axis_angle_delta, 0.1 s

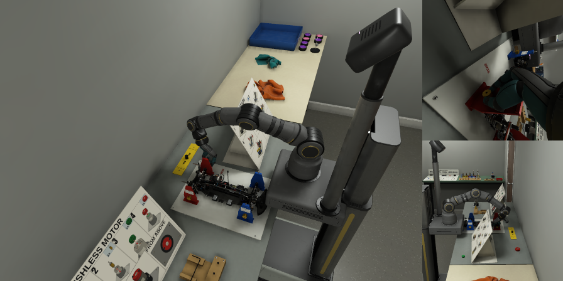R 496 62 50, 14 43 -89, -99 0 -16, 4, tips 12 27 104, 13 52 104, 5 37 55. Base. Camera 68 870 1066, 32 -66 -68, -92 -39 -6

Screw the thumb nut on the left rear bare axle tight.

position: 0.0 0.0 -0.2; rotation: -0.01 1.00 0.00 10.0; gripper: 0.0; thumb: 0.1 1.0 -0.3; index: 0.1 -0.8 -0.3; middle: 0.0 0.0 -0.2
base: 0.0 0.0 0.0
